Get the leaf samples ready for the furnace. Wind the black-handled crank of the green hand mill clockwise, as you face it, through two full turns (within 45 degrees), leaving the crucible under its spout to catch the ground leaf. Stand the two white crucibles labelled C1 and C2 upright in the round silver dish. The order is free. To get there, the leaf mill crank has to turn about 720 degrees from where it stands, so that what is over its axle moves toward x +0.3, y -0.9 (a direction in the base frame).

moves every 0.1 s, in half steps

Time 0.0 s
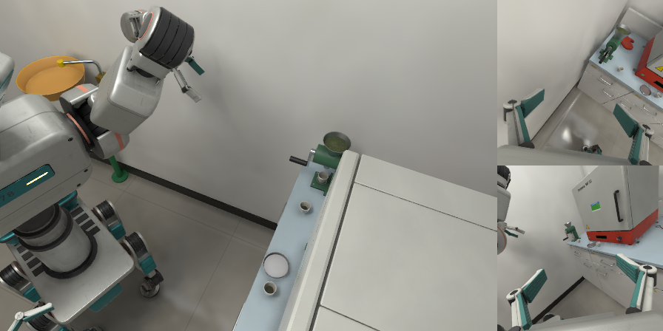C552 R404704288582517554553515416144e285743269 L465681475564577496502493400144e459597409

L500500500500500500485
L508498494496500504500
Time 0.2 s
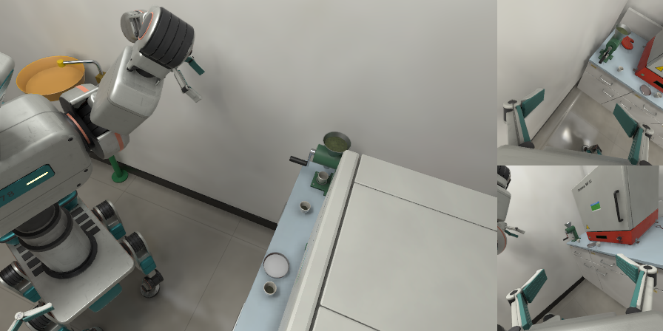C552 R404704288582517554553515416144e285743269 L466681475564577496502493400144e459597409

L518498484492500510460
L540494466482498520460
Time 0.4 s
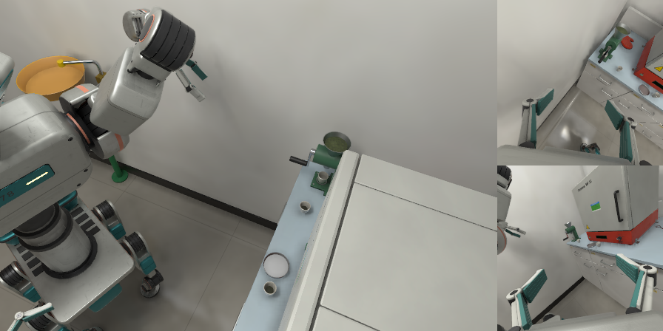C552 R404704288582517554552515416144e285743269 L467680474562579494502491400101e460598408

L564492446472496532460
L584488430466492542471
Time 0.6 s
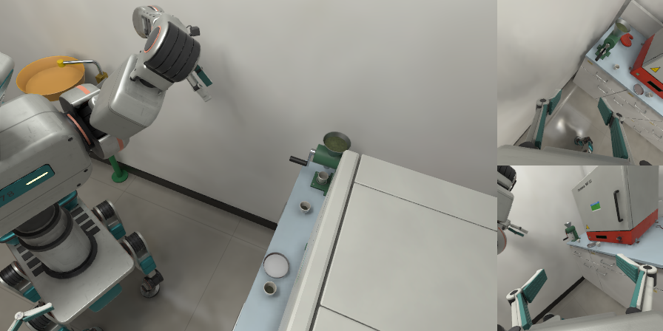C552 R404704288582517554552515416144e285743269 L472679470555583488504483401073e463601403

L600490416464488550500e542580408
L586492426472488544500e542580428
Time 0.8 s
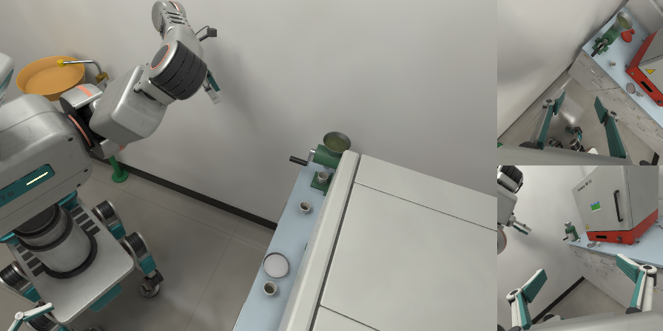C552 R404704288582517554552515416144e285743269 L480678464543588482510475404069e466607395

L556496450482492530500e542572456
Le540560484
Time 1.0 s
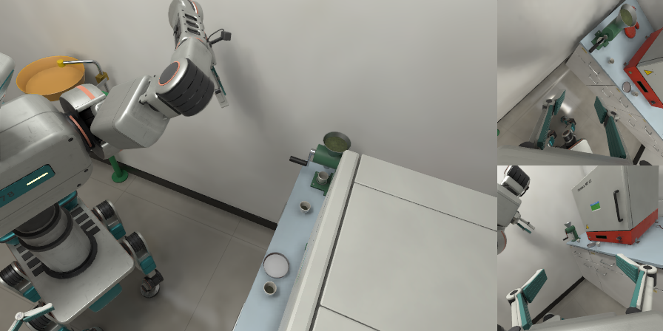C552 R404704288582517554552515416144e285743269 L484678460536591479515472405069e469613390

Le542558502
L514500490498498504497e538560498
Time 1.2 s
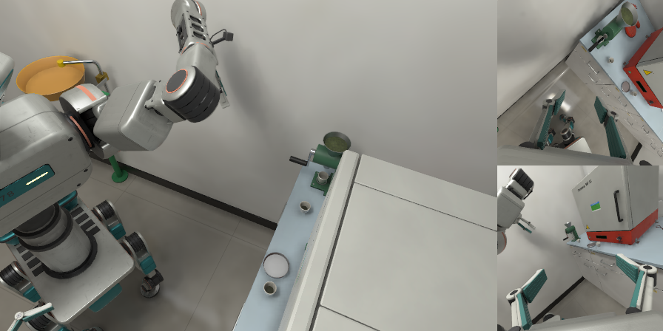C552 R404704288582517554552515416144e285743269 L484678459535591478515471405069e472618390

L544502468498490516500e532578466
L578506444500482528500e522594436
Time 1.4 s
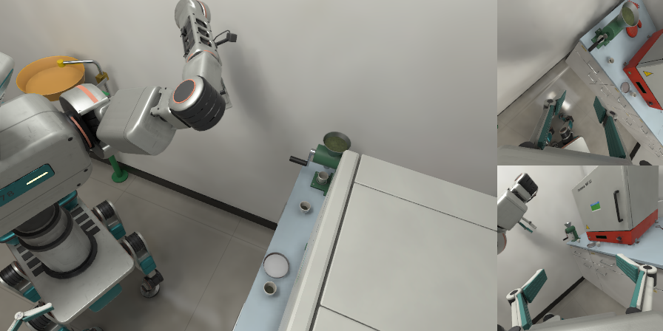C552 R404704288582517554552515416144e285743269 L488678457532592478519472406066e475623388

L602516424504474534500e510606414
L612528416510470532500e500610410
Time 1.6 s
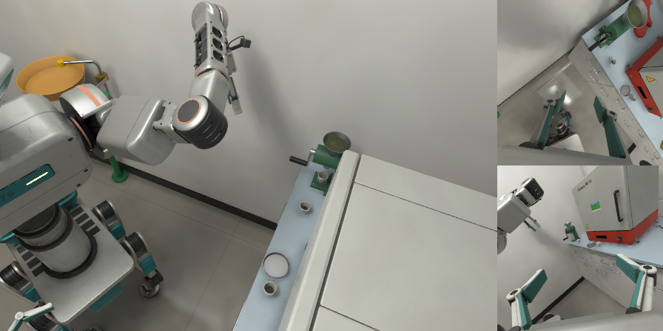C552 R404704288582517554552515416144e285743269 L494679453526595481525474407066e477631382

L612542416514470524500e494618414
L610554418518470516500e490624422
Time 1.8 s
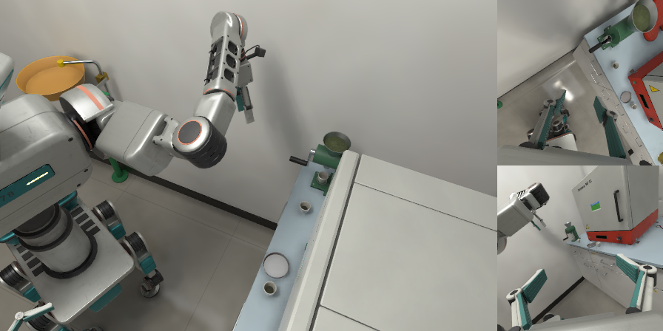C552 R404704288582517554552515416144e285743269 L504682445518598487537481409066e476640375

L610566422520474508500e486632430
L608578424522478500500e486648442
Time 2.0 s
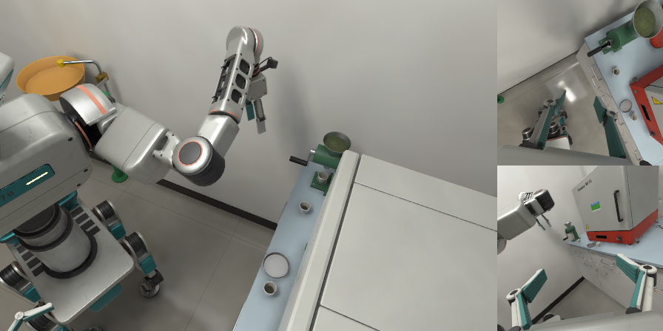C552 R404704288582517554552515416144e285743269 L511686440516598493543486411066e476650370

L604586428522484492500e486674460
L598592432522490486500e482696480
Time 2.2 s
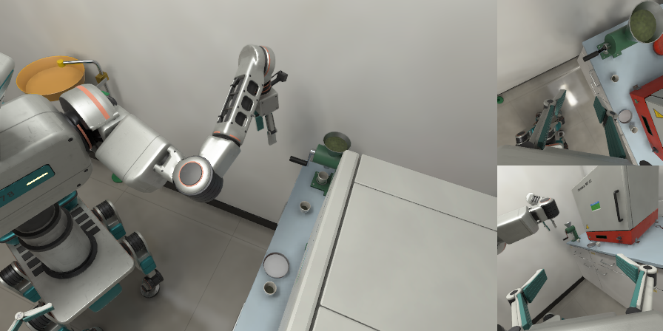C552 R404704288582517554552515416144e285743269 L521694433517598502548493413066e475662366

L596598436520496480500e476710502
L592602436520504476500e466716522
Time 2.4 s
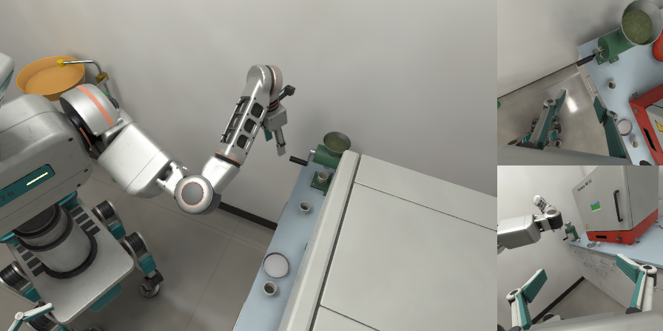C552 R404704288582517554552515416144e285743269 L529701428522597508549496413066e473678365

L586606432518514472500e456720544
L578606426516524470500e444720570
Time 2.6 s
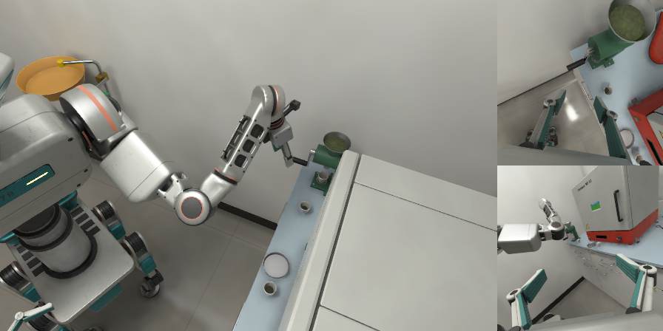C552 R404704288582517554552515416144e285743269 L536709423529595512546497411066e470695367

L568606418514534466500e434716600
L558604412514544466500e426700618
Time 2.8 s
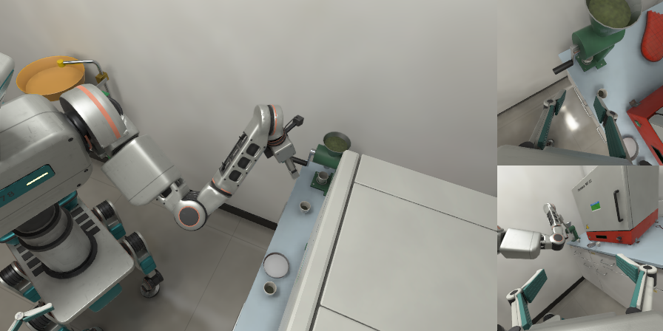C552 R404704288582517554553515416144e285743269 L541717417538591514539498408066e466711373

L548602406512550468500e416662594
L540592406510550470500e416620564
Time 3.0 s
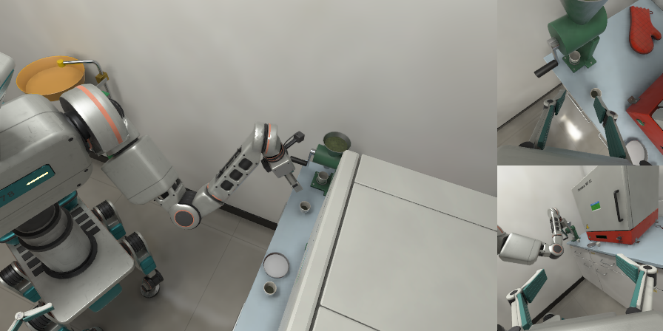C552 R404704288582517554552515416144e285743269 L544723412544589513530499405066e460726382

L532572418506542474500
L524548438504532480500
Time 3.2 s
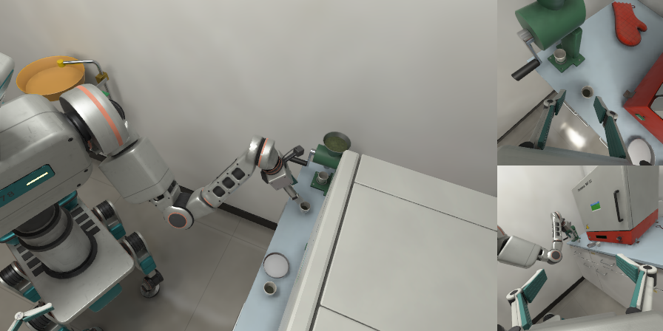C552 R404704288582517554553515416144e285743269 L547731404553585508516500401066e454733385

L516526462502520486500
hold
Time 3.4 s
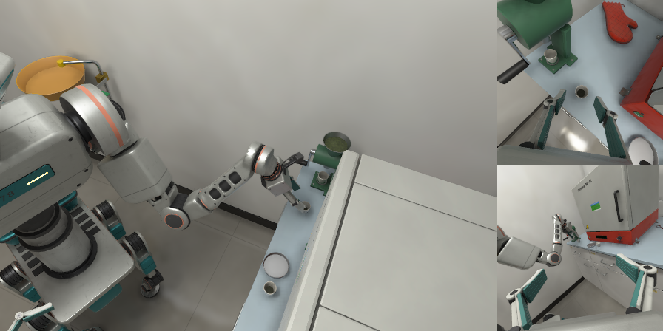C552 R404704288582517554553515416144e285743269 L548734401556583506511500401066e450736386

hold
hold
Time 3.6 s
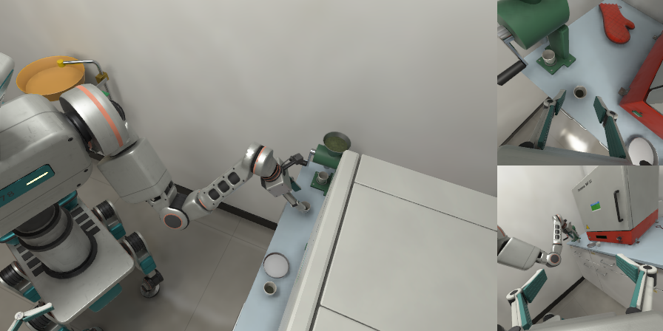C552 R404704288582517554553515416144e285743269 L548734401557582506510500400066e450737386

hold
L500500500
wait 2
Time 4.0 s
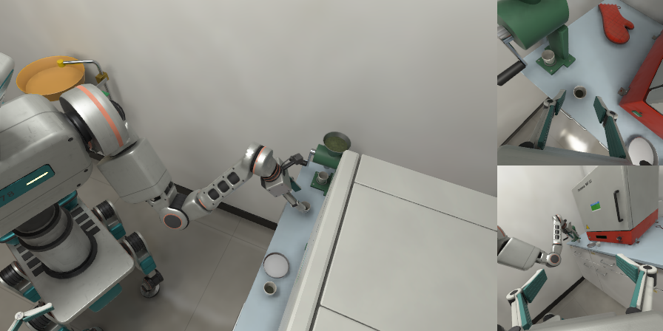C552 R404704288582517554552515416144e285743269 L549734401557582505509500400066e449737387

L510516502500500500497
L520534502500500500494
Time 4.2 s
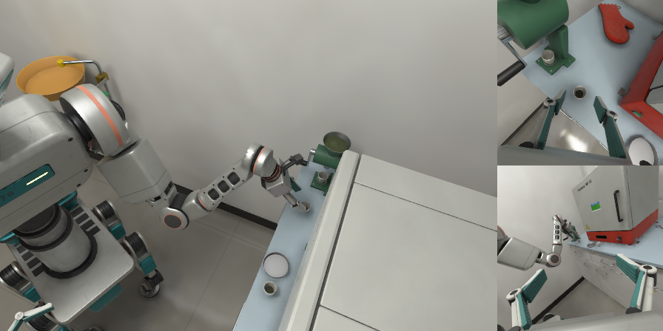C552 R404704288582517554553515416144e285743269 L549735401557582505509500400066e449737387

L530556504
L536566504
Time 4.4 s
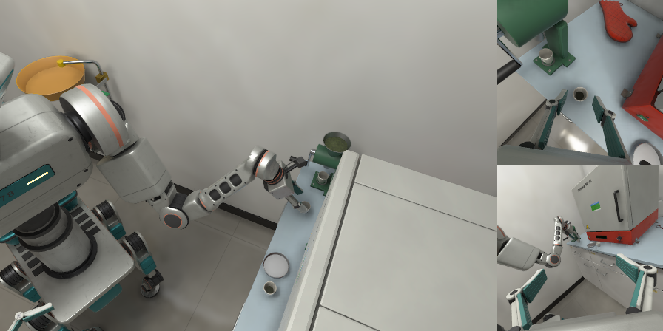C552 R404704288582517554552515416144e285743269 L552739401557582505509500400060e449738387

L536562504
L530554504
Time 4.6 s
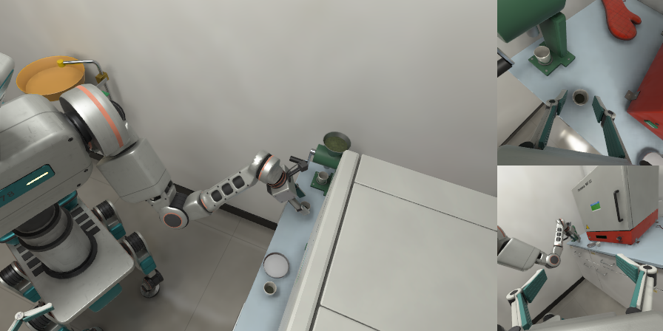C552 R404704288582517554552515416144e285743269 L554744401557582505509500400060e449738388

L520536502
hold
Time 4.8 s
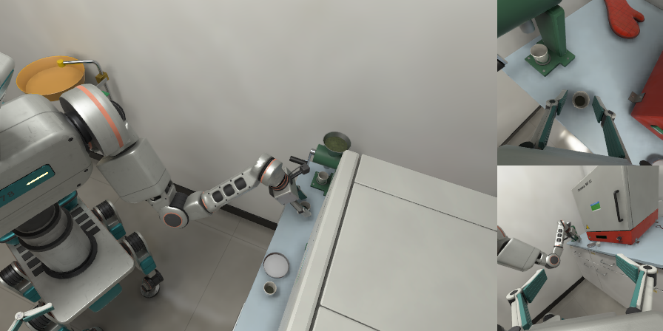C552 R404704288582517554552515416144e285743269 L556747401557582505509500400060e448739389

hold
L502502500
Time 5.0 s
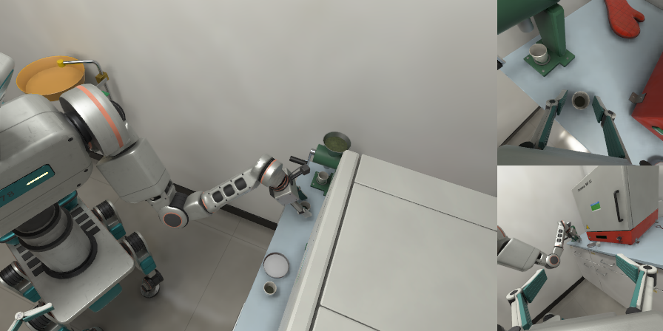C552 R404704288582517554552515416144e285743269 L556747401557582505509500400060e448739389

hold
L500500500500500500472
hold
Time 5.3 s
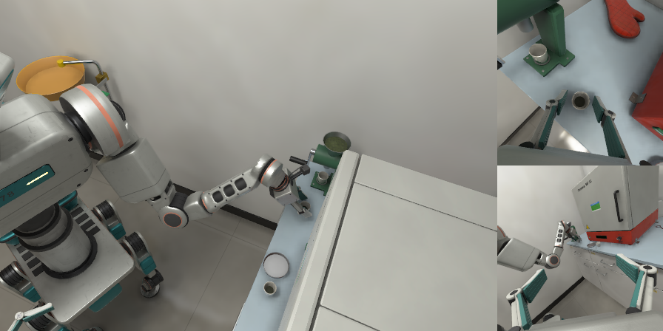C552 R404704288582517554552515416144e285743269 L556748401557582505509500400060e448739389

hold
hold
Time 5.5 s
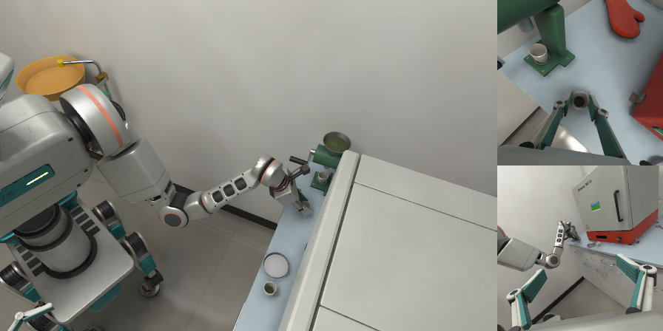C552 R404704288582517554552515416144e285743269 L556747401557582505509500400038e448739389

hold
hold
L500500500500500500493
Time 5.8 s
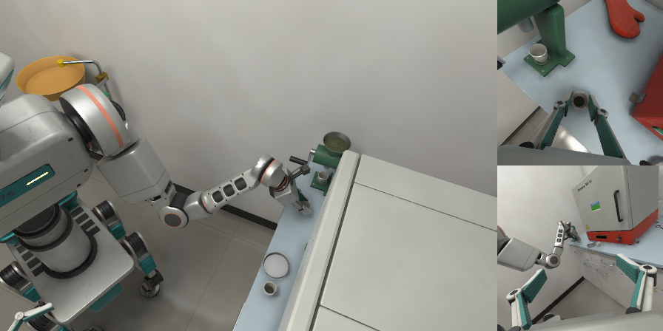C552 R404704288582517554552515416144e285743269 L556747401557582505509500400037e448739389

L500500500500500500504
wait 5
L498480500
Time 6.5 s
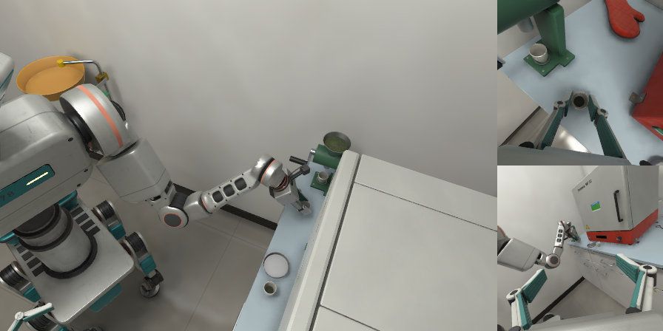C552 R404704288582517554553515416144e285743269 L556747401557582505509500400037e448739389

L492460496500502500500
L476438478500508500500
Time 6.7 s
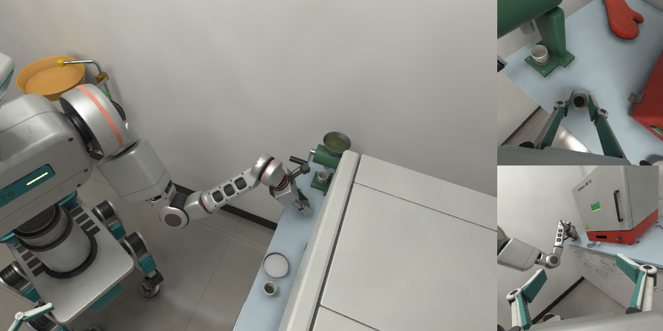C552 R404704288582517554552515416144e285743269 L556745401557582505509500400037e449738389

L460430454500516500500
L442442424500526500500
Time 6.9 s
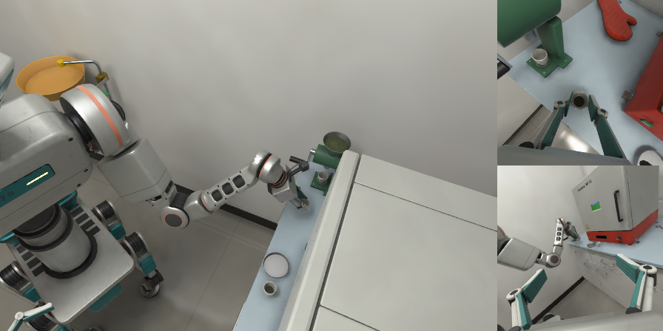C552 R404704288582517554553515416144e285743269 L554740399558582503506500400037e449738388

L430462400500536500500
L422482382500542502500
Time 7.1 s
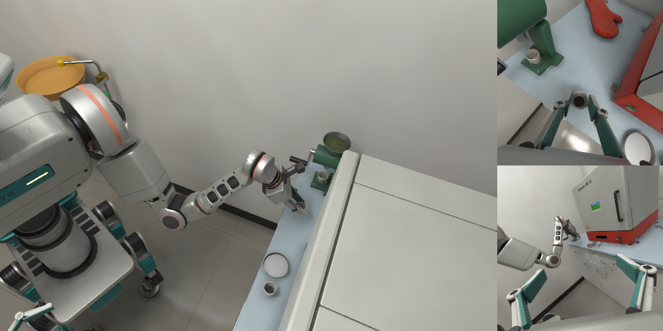C552 R404704288582517554553515416144e285743269 L549736392558582499498500400037e447738386

L420492374500544502500e452518480
L420498372498544502500e456524498
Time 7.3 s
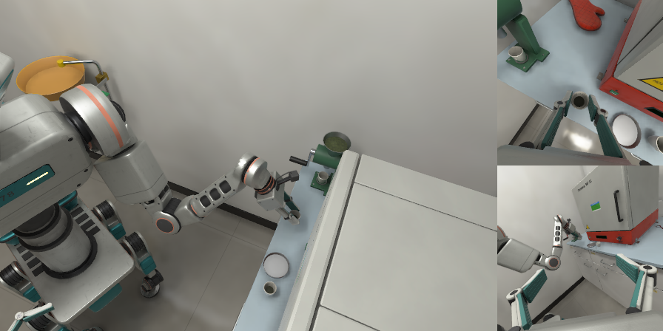C552 R404704288582517555553515416144e285743269 L542735382557582493486501401037e443739383

L420502372498544502500e462528516
L422508374498542502500e468528522
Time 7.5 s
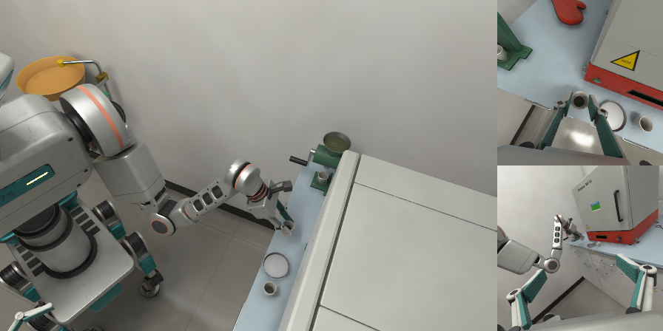C552 R404704288582517555553515416144e285743269 L536735373556582486475501403037e440741384

L426510380498540502500e468520512
L438512400500532502500e472514504
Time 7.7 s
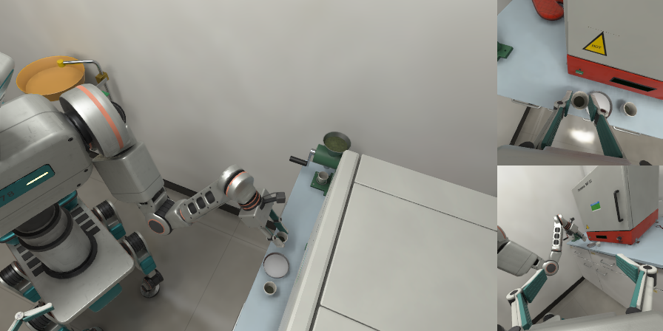C552 R404704288582517554553515416144e285743269 L530736363554582480465500406037e437743385

L454508424500526500500e482512508
L472506452e492508510
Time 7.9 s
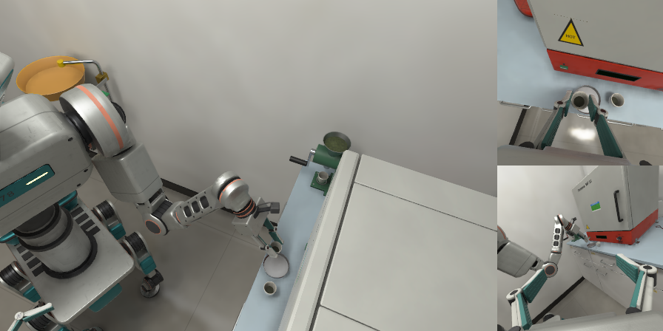C552 R404704288582517554553515416144e285743269 L526736356552582476458501409037e435744385

hold
L494502490
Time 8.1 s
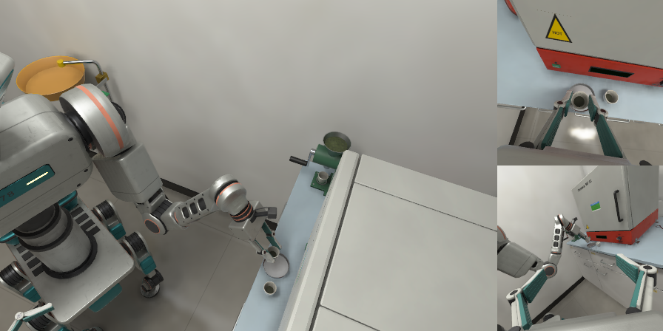C552 R404704288582517554552515416144e285743269 L525737354552582475455501411037e435745386

hold
hold
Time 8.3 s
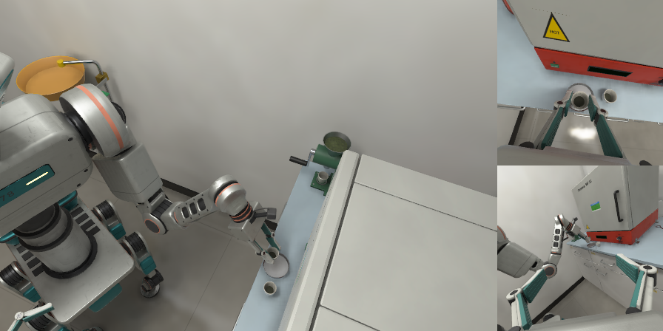C552 R404704288582517554552515416144e285743269 L524737353551582474454500411037e435745386

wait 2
L502514500
L504528498e488508508
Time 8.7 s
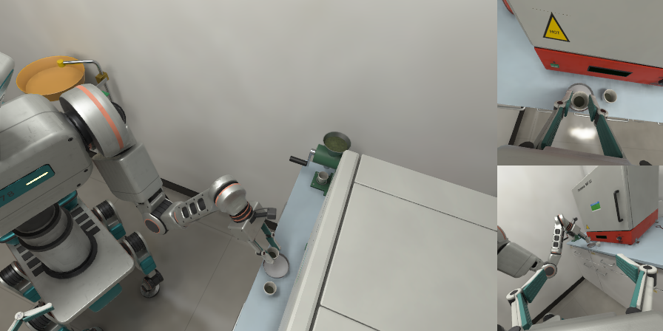C552 R404704288582517554552515416144e285743269 L524737353551582474454500411037e435745386

L504542498e482514512
L504544498e482516522
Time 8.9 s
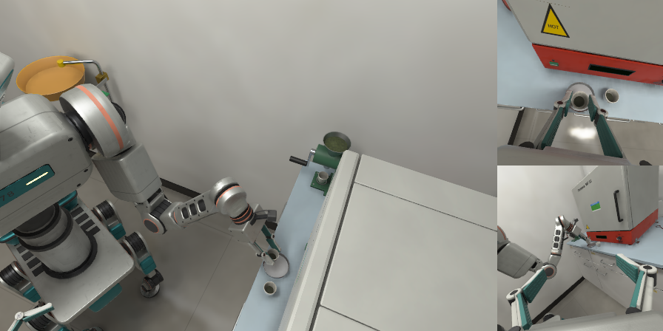C552 R404704288582517554552515416144e285743269 L525740353551582474454500411037e434746387

L502544498e484516526
L500538500498500500500e486514528
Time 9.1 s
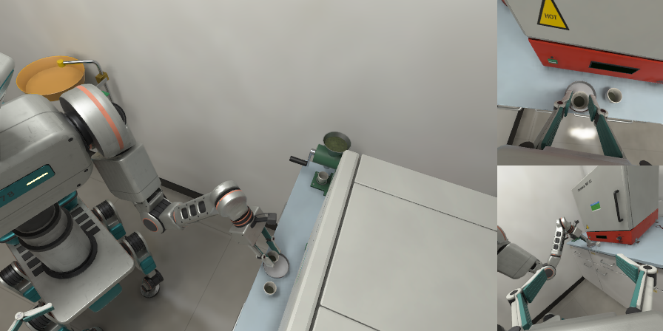C552 R404704288582517554553515416144e285743269 L525743353551582474455501411037e432747389

L500526500
hold
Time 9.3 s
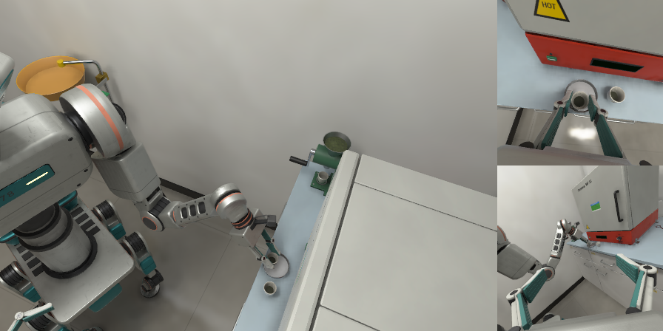C552 R404704288582517554552515416144e285743269 L525746353551582474455500411037e431748391

hold
L498502500500500500515
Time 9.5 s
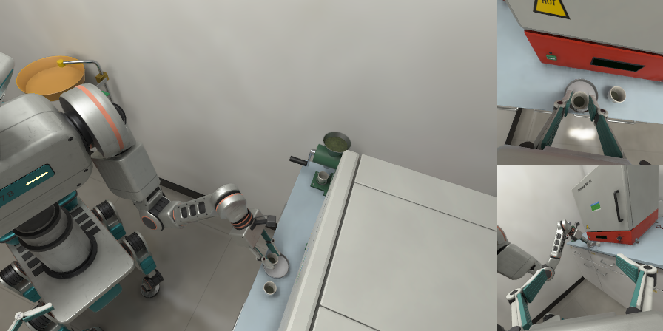C552 R404704288582517554553515416144e285743269 L525746353551582474454500411037e431748391

hold
hold
L500502500
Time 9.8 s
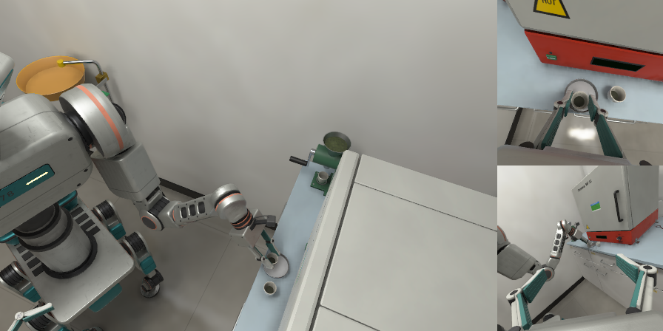C552 R404704288582517554553515416144e285743270 L525747353551582474454500411037e431748392

hold
hold
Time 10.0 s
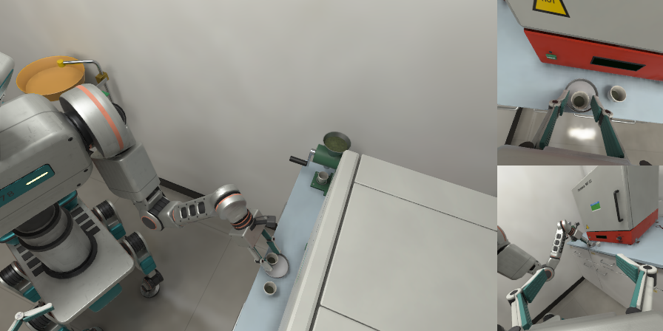C552 R404704288582517554552515416144e285743270 L525747353551582474454500411052e431748392

hold
hold
L494480504
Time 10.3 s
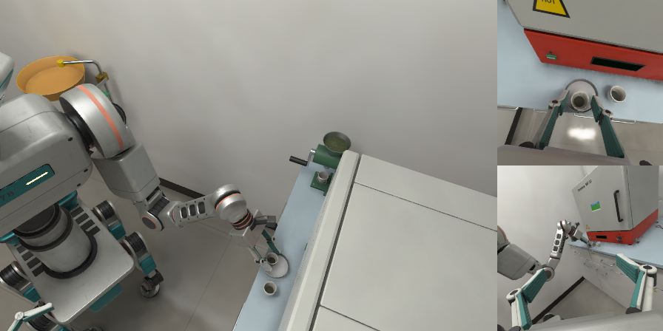C552 R404704288582517554552515416144e285743270 L525747353551582474454500411052e431748391

L486460506500502500504
L478436502498508498500
